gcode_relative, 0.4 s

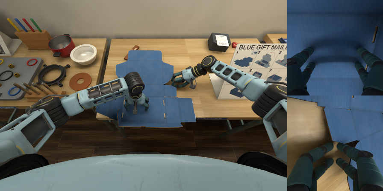R 548 -191 21, 5 63 -77, 3 77 63, 5, tips 19 -11 131, 19 11 131, -19 9 131, -19 -11 131. L 398 33 16, 0 0 -100, 4 100 0, 87, tips 19 52 131, 19 -51 131, -19 -52 131, -19 52 131. Base. Head 0 60. Camera 117 -2 632, 49 0 -87, -1 -100 0

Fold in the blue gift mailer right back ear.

T1 G91 G1 X-43.9 Y13.1 Z6.4 A0.1 B0.5 C-1.0 S5.8
T1 M100 (middle) 0.0 -0.1 -0.3
T2 G91 G1 X-0.4 Y-0.4 Z0.2 A0.0 B0.0 C0.0 S69.4
T2 M100 (thumb) -0.5 -10.4 0.9
T2 M100 (index) 0.0 20.3 0.5
T2 M100 (middle) 0.0 20.6 1.1
T2 M100 (ring) 0.0 -16.1 0.7
